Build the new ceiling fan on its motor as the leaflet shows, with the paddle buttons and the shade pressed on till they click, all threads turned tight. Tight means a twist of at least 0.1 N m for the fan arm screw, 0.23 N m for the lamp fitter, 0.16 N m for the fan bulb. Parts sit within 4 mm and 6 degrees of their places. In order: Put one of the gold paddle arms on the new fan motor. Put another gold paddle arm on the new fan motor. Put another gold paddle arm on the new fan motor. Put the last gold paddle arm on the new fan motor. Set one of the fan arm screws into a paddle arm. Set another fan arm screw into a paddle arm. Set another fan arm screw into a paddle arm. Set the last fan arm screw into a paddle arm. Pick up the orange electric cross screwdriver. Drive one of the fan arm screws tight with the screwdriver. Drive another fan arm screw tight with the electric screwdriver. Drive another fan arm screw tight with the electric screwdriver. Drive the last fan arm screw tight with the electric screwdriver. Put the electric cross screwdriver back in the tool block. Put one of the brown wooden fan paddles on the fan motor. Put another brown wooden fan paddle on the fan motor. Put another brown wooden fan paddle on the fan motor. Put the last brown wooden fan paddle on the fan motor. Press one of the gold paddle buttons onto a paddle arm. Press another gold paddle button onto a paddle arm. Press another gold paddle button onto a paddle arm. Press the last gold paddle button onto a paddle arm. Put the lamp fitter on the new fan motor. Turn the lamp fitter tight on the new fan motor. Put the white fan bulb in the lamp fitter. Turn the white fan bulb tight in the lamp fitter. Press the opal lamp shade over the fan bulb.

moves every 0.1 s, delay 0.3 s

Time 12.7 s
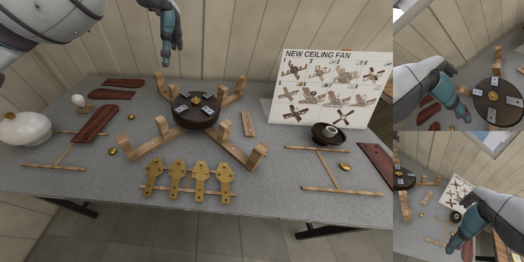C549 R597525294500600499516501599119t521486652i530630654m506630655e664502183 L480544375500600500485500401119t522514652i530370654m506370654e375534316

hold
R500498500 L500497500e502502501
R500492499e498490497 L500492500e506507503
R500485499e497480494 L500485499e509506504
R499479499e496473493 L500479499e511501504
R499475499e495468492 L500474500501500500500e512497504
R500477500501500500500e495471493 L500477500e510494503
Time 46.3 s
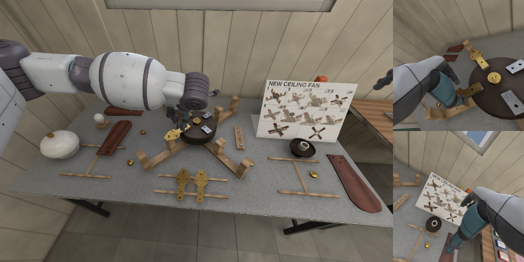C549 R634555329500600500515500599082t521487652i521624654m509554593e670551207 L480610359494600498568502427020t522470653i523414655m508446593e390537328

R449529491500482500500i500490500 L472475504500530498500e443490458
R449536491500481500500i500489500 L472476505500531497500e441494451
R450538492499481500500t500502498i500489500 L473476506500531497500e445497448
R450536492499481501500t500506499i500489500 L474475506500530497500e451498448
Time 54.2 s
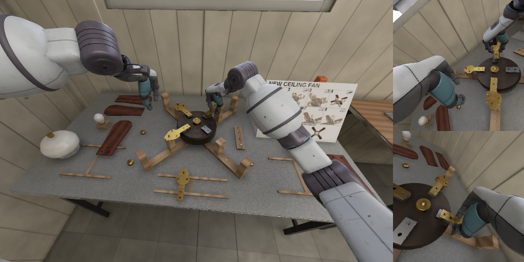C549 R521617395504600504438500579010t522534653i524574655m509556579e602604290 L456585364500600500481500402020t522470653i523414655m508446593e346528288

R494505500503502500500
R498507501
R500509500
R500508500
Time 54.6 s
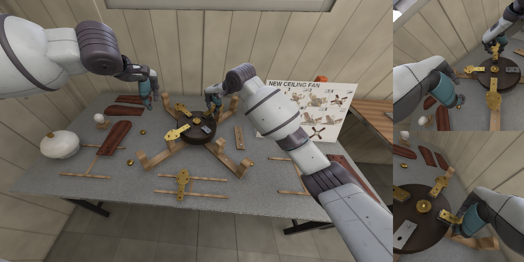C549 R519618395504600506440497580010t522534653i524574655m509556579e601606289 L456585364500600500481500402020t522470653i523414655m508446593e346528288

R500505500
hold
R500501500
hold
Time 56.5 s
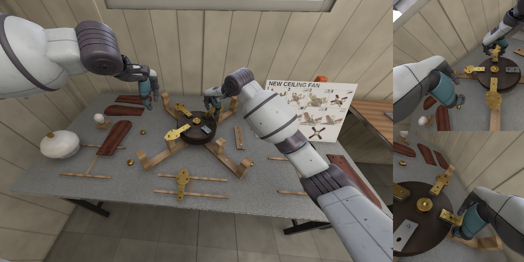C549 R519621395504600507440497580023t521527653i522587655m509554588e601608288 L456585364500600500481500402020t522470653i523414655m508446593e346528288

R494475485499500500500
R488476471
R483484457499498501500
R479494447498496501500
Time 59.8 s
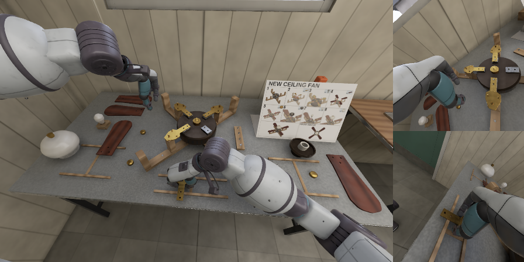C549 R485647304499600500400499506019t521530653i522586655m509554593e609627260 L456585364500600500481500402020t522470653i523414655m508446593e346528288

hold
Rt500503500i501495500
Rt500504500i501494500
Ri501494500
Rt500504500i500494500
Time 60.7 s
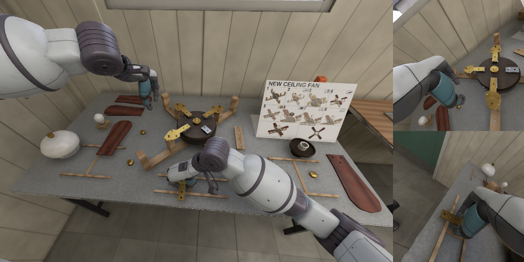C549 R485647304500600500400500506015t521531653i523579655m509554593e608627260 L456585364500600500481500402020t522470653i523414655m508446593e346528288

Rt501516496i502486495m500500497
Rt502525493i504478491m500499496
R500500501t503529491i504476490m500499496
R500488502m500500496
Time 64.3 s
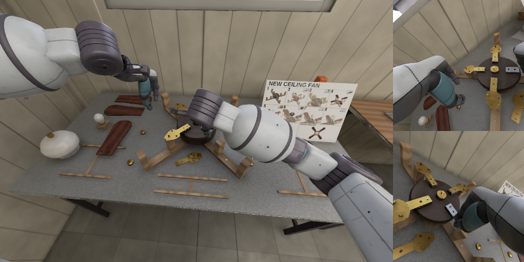C549 R513615351505600499537499593000t521547654i525563655m509554590e605598293 L456585364500600500481500402020t522470653i523414655m508446593e346528288

hold
hold
Rt500503499i500502501
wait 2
Rt501504499i501499500m500500499
Rm500500498
Rt501504498i500498499m500500497
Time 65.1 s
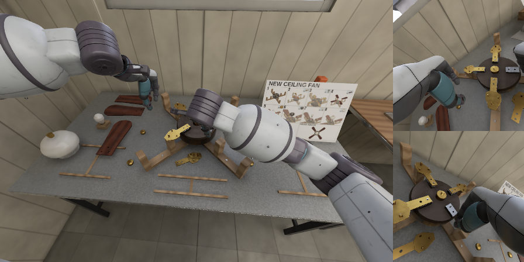C549 R513615351505600499536499593000t521548653i526564655m509555592e605598293 L456585364500600500481500402020t522470653i523414655m508446593e346528288

Rm500500497
Rt500504499i500498499m500500497
R495499495500496500500t500499500i499503500m500500499
R488499489500491501500t500487501i498515502m500500503
R482498483500487501500t500477500i497522501m500500505
R478497479501484502500t500479500i497522499
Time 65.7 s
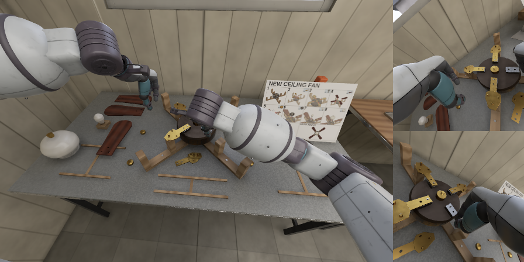C549 R513615351505600499536499593000t521549652i526565655m509555588e605598293 L456585364500600500481500402020t522470653i523414655m508446593e346528288

R475497478501482502500m500500502e503499499
R475498477500481502500i499506499e503498500
R476499478499481502500
R477502479499481502500t501500500
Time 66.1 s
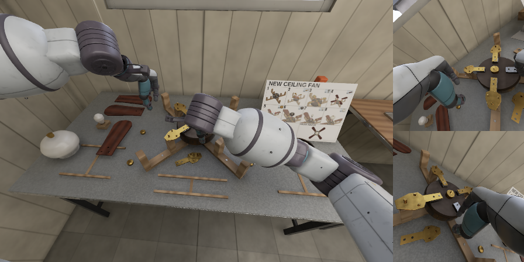C549 R506614344504600500519499598020t521529653i523586656m509555592e605599292 L456585364500600500481500402020t522470653i523414655m508446593e346528288

R480509483499481502500i500499500 L500500500
R485518487500481502500
R491531494500482502500e517507483
R496541499500483501500e520508480
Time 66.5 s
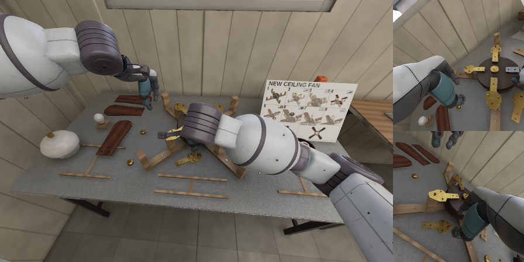C549 R496614334502600500491500600028t521525653i522592655m509554593e606598292 L456585364500600500481500402020t522470653i523414655m508446593e346528288

R497542504499488501500e514510482
R496537508500493501500e505511487
R495530510500497501500e500510491
R495524509e497509494
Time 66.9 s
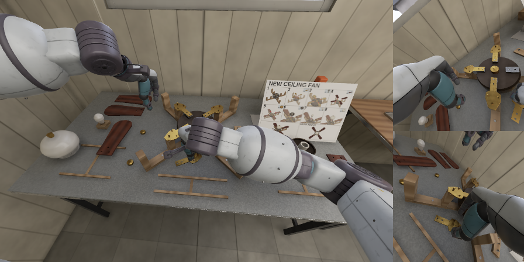C549 R491626331501600500465500594027t521525653i522591655m509554593e611601287 L456585364500600500481500402020t522470653i523414655m508446593e346528288

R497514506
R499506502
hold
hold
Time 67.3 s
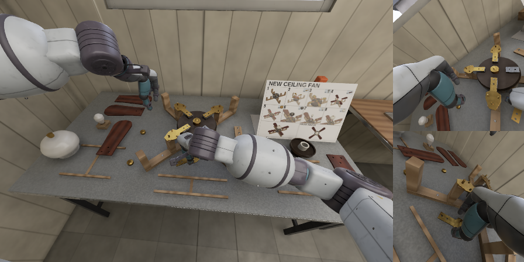C549 R489639334500600500459500591027t521525653i522591655m509554593e611605283 L456585364500600500481500402020t522470653i523414655m508446593e346528288

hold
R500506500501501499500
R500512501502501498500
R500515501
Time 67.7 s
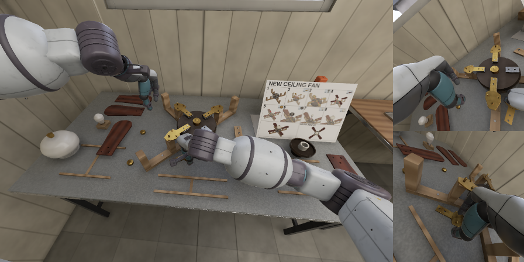C549 R488641335500600500459500591027t521525653i522591655m509554593e611606283 L456585364500600500481500402020t522470653i523414655m508446593e346528288

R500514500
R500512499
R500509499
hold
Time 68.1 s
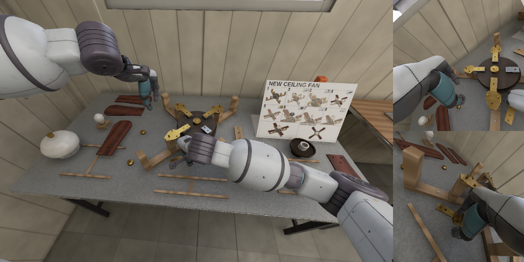C549 R488645335502600502460499592027t521525653i522591655m509554593e610608282 L456585364500600500481500402020t522470653i523414655m508446593e346528288

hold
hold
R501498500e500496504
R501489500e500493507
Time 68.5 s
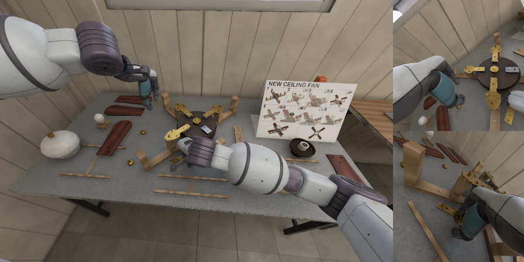C548 R488647336501600503460498592027t521525653i522591655m509554593e610609281 L456585364500600500481500402020t522470653i523414655m508446593e346528288

R500481501i500499500e499491509
R499476500e499490510
R499467500e498487513
R500457500e497483516
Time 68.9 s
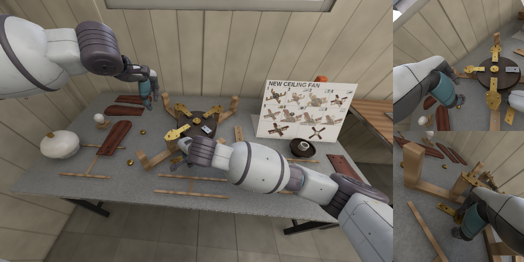C549 R489645335501600502460498592027t521525653i522591655m509554593e611608281 L456585364500600500481500402020t522470653i523414655m508446593e346528288

R499449500e496479520
R496447502e492477523
R486462505500499501500e485484522
R478486507500497501500e481494516
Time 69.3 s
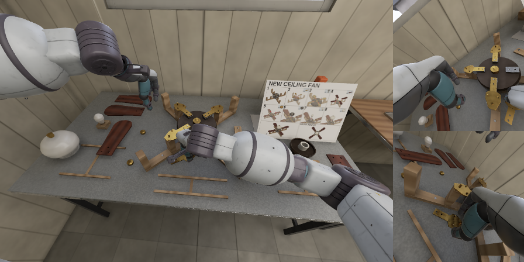C549 R488631335501600502460499592027t521525653i522590655m509554593e610603286 L456585364500600500481500402020t522470653i523414655m508446593e346528288

R484520506e488509501
R494544503e499519487
R501553500e505523480
R502547499e504520482
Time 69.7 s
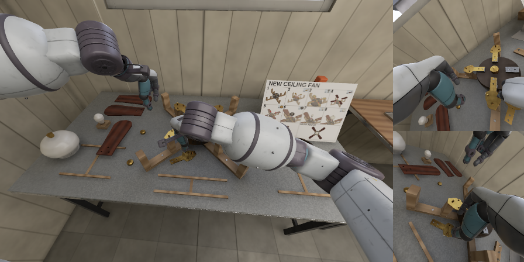C549 R483616337500600502458498591027t521525653i522590655m509554593e604596295 L456585364500600500481500402020t522470653i523414655m508446593e346528288

R500536500i500504500e502515487
R497530500i499507500e499511492
R497516503i499505500
Ri499508500
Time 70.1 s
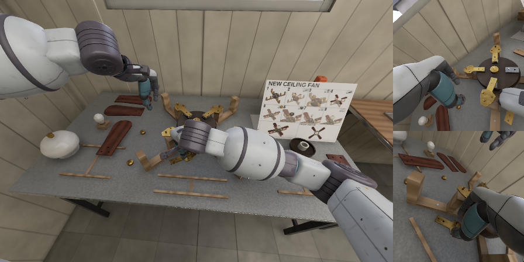C548 R482633338500600503458497591024t521525653i523585654m509554593e605604289 L456585364500600500481500402020t522470653i523414655m508446593e346528288

hold
Ri499509501
Ri499510501
hold
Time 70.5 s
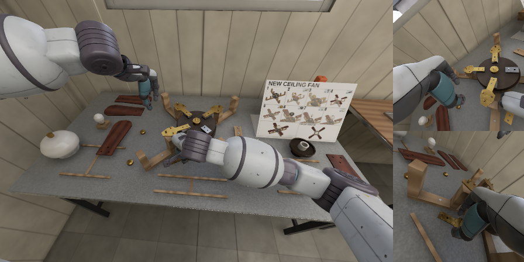C548 R482641337498600504458496591025t522525653i522586654m509554593e606607285 L456585364500600500481500402020t522470653i523414655m508446593e346528288

Ri499509500
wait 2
R496506505495499497500
R495511507494499496500i499509499
R495516507495499496500
R494519506
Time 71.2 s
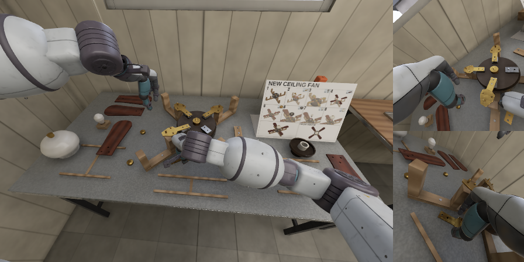C548 R482641337498600504458496591026t522525653i522589655m509554593e606607285 L456584364500600500481500402020t522470653i523414655m508446593e346528288

R494518505i499512500
R493514503
hold
R492505500
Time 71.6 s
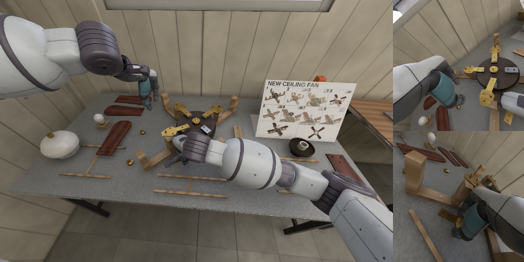C548 R482646338499600502459498591027t522525653i522590654m509554593e605609284 L456584364500600500481500402020t522470653i523414655m508446593e346528288

Rt500500501
Ri500503500
Rt501500501
Ri500502500
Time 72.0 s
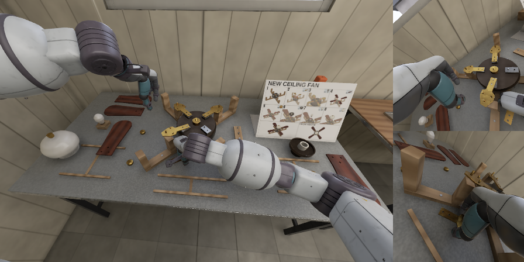C548 R482648339498600501459498591029t521526653i521594654m509554593e605610283 L456584364500600500481500402020t522470653i523414655m508446593e346528288

R492505500i500502500
R491503500498496495500i500501500
R490502499i500501501
R488502498t501500500
R488502497499495495500i500501501
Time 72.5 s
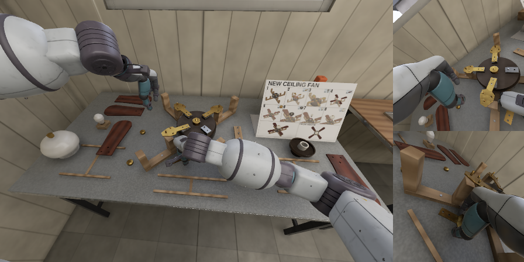C548 R482648338498600500459499591027t521526654i522593654m509554593e605610283 L456585364500600500481500402020t522470653i523414655m508446593e346528288

R488504497i500501500
R488505497
Rt499500499i500501499
hold
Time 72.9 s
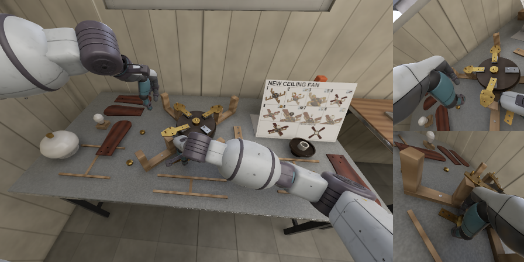C549 R482648338497600500459499591028t522525654i521592656m509554593e605610283 L456585364500600500481500402020t522470653i523414655m508446593e345528288

Rt500501500i500501500
Rt500501500i500502500
hold
R488503496
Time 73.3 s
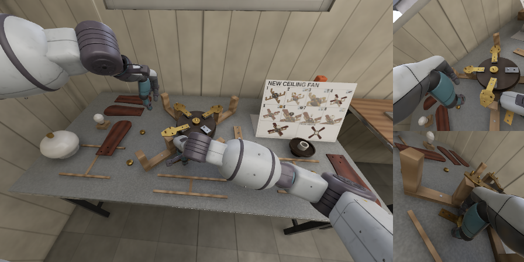C549 R482648339496600500459498591026t521525653i522590655m509554593e605610283 L456585364500600500481500402020t522470653i523414655m508446593e345528288

R487502495
R486501494499494493500
R485502493499493494500
R485503493e488492515
R485504494e488493515
R486505494
hold
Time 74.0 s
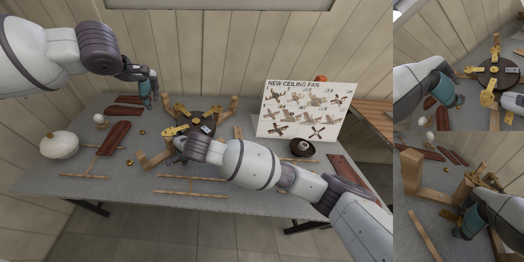C549 R481648338495600499459499591026t521526653i522591655m509554593e605610282 L456585364500600500481500402020t522470653i523414655m508446593e345528287

hold
Rt501500501
hold
R485503493i501500500
R484502493500492493500t501499500
R484501492
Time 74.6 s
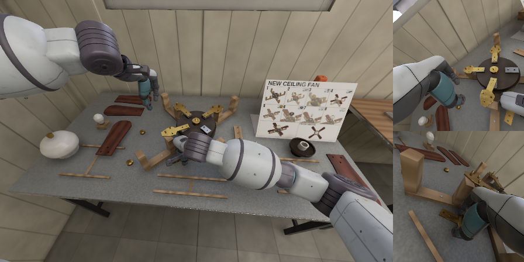C549 R481648338495600499459499591026t521526653i522591655m509554593e605610283 L456584364500600500481500402020t522470653i523414655m508446593e345528288

R484502492500491493500
R484503492
R484504492
R484505492
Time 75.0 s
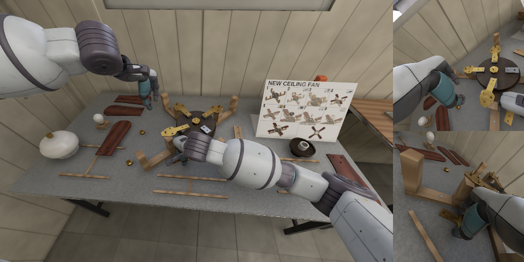C549 R481647338495600498459500591027t522526653i522591654m509554593e605610282 L456585364499600500481500402020t522470653i523414655m508446593e345527287

hold
Ri501499500
hold
R483503492
R483496492
R483488492
R483479492i501499501
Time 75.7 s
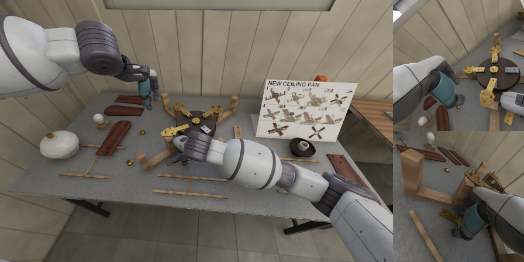C549 R481648338495600498459499591027t521525653i522591654m509554593e605610282 L456585364499600500481500402020t522470653i523414655m508446593e345528288

R483470493e486481524
R483460497i500508501e486476528
R491454504i500511501e489473528
R494445507i499515501e489471528
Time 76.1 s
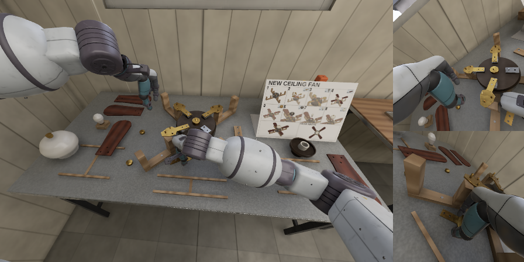C549 R480643335496600497457501590023t522525653i523582655m509554593e604609284 L456584364500600500481500402020t522470653i523414655m508446593e345527287

R497443509i499517500e488470528
R502461508500502497500e493478519
R507485507501505498500i499500500
R507517504i500495500
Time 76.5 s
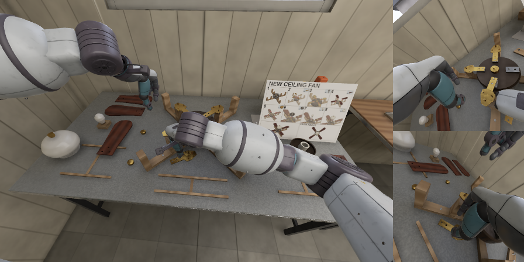C549 R478623336500600500453500588026t522525653i523590655m509554593e602601293 L456585364500600500481500402020t522470653i523414655m508446593e346528288

R505545500500501499500
R503553499e505522482
R501549499e504518485
R498540500i499508501e501514489
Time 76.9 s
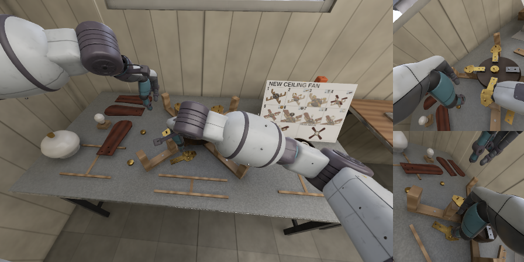C549 R481623339502600500457501590028t522525653i522592655m509554593e601597296 L456585364500600500481500402020t522470653i523414655m508446593e346528288

R494532501i499511501e496509495
R493516503i499509501
Ri499511500
Ri499511500
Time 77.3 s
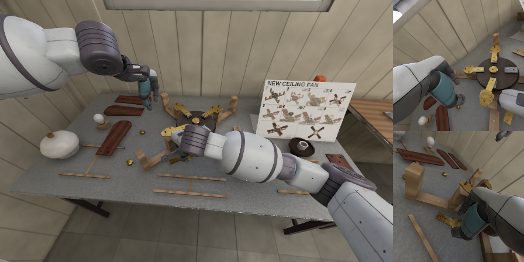C548 R482639338500600502459498591024t522525653i522585654m509554593e604605289 L456584364500600500481500402020t522470653i523414655m508446593e345528288

hold
Ri499511500
hold
Ri499511500
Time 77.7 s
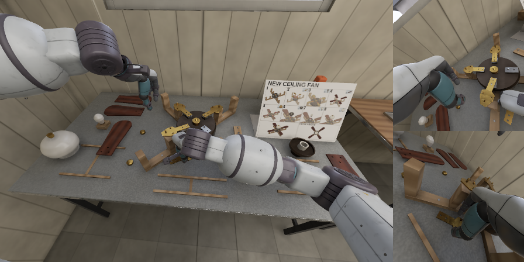C548 R482641338499600503459497591025t522525653i522587655m509554593e605606286 L456584364500600500481500402020t522470653i523414655m508446593e346528288

Ri499511500
R491503502i499511500
R490508501496497495500
R488513500496495494500i499511500
R488516500i499510499
R488517499i499508499
R488516499
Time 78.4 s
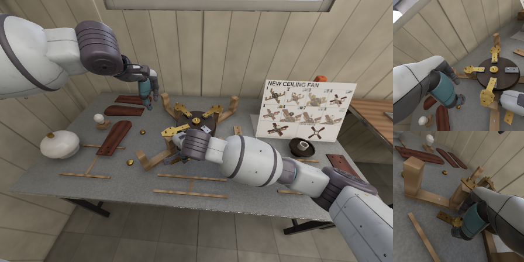C548 R482642338499600502459498591027t522525653i522591655m509554593e605607286 L456584364500600500481500402020t522470653i523414655m508446593e345528288

R488513499i500505500
Ri500503500
R488507498i500501500
R488506498
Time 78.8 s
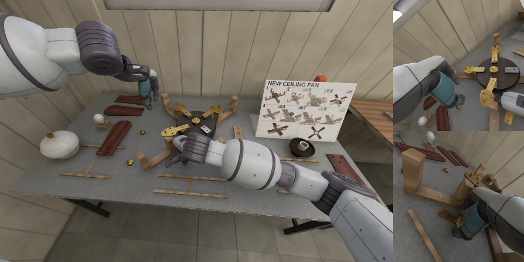C548 R482647338498600502459497591029t522525653i521595654m509554593e605609284 L456585364500600500481500402020t522470653i523414655m508446593e345528288

Ri500499501
hold
Ri501499500
Rt499501500i500499500
R487503497i500499500
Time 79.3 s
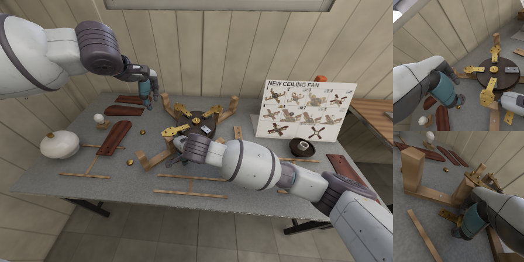C548 R482648339497600502459497591029t522525653i521594655m509554593e605610283 L456585364500600500481500402020t522470653i523414655m508446593e345528288

R486501496498494493500t499501500
R485501495498493493500i501500500
R484502495
R484504494499493493500
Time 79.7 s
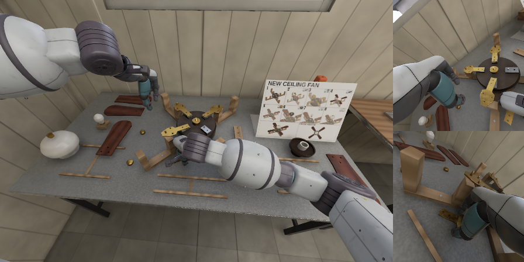C549 R482648339498600501460499591027t521525653i522591655m509554593e605609284 L456585364500600500481500402020t522470653i523414655m508446593e345528288

R485505494
R485505495i500503499
Rt501499500
hold
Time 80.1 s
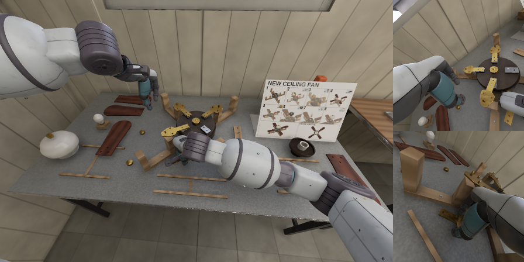C549 R481648338497600500459499591025t521526653i522589655m509554593e604610283 L456585364499600500481500402020t522470653i523414655m508446593e345528288

Ri500506500
hold
R483503495i500507501
R482502495499492493500t501498500
R481501494499491493500i500507501
R481502494
R481503494i500506500
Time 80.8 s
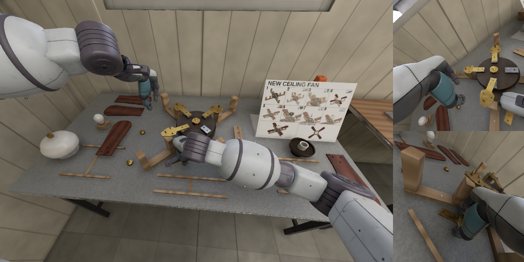C549 R481648338497600500459499591025t521527653i522589654m509554593e604610283 L456585364499600500481500402020t522470653i523414655m508446593e345528288

R481504494t501499501
R481505494
hold
hold
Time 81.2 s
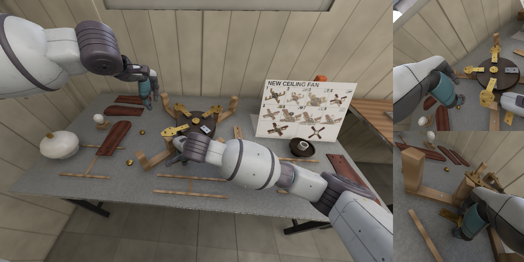C549 R481648338497600500459499591026t521525653i522590655m509554593e604610283 L456584364499600500481500402020t522470653i523414655m508446593e345528288

R480503494500491492500
R479502493500490492500e484490519
R478502493
R477502493500490492500
R477503493
